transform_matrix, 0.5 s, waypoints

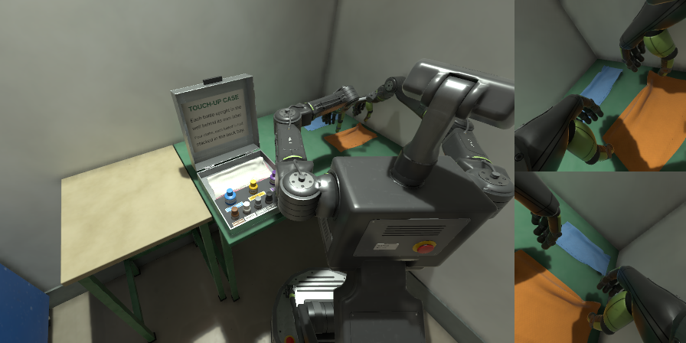R 708 -192 879, 3 -3 -100, 87 50 1, 47, tips 15 17 124, 21 78 125, 4 79 125, -13 78 122, -28 80 110. L 627 -45 879, 0 -6 -100, -99 -12 1, 53, tips 15 -13 124, 21 -80 125, 4 -81 125, -12 -81 121, -28 -83 109. Base. Camera -350 318 1497, 73 0 -68, -1 -100 -1
right matrix: -0.498 0.867 0.026 0.708 0.866 0.499 -0.034 -0.192 -0.043 0.005 -0.999 0.879; gripper: 0.047; thumb: 0.015 0.017 0.124; index: 0.021 0.078 0.125; middle: 0.004 0.079 0.125; ring: -0.013 0.078 0.122; little: -0.028 0.080 0.110
left matrix: 0.118 -0.993 0.001 0.627 -0.991 -0.118 -0.063 -0.045 0.062 0.006 -0.998 0.879; gripper: 0.053; thumb: 0.015 -0.013 0.124; index: 0.021 -0.080 0.125; middle: 0.004 -0.081 0.125; ring: -0.012 -0.081 0.121; little: -0.028 -0.083 0.109
base: 0.000 0.000 0.000

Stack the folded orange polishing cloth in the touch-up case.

right matrix: -0.498 0.867 0.024 0.728 0.866 0.499 -0.042 -0.196 -0.048 0.000 -0.999 0.838; gripper: 0.041; thumb: 0.016 0.021 0.124; index: 0.021 0.075 0.125; middle: 0.004 0.076 0.125; ring: -0.013 0.076 0.122; little: -0.028 0.079 0.110
left matrix: 0.119 -0.993 0.000 0.643 -0.990 -0.118 -0.072 -0.054 0.071 0.008 -0.997 0.839; gripper: 0.052; index: 0.021 -0.081 0.125
base: 0.000 0.000 -0.001
